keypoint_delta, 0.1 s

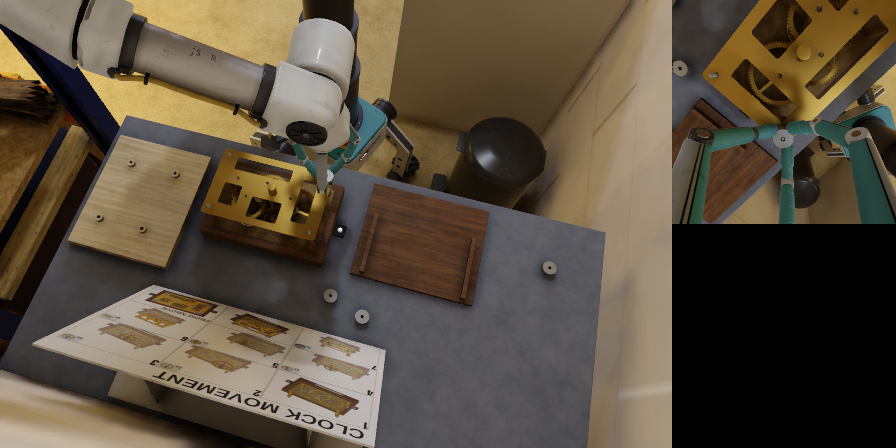R -20 785 411, 0 100 0, 4 0 100, 16, tips 0 -15 198, 12 3 198, -11 12 199. Base. Camera 872, 0 93 38, 100 0 0

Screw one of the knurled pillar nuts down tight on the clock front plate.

R502499499496500494507500507t501522492i466502487m520465484 B500500500
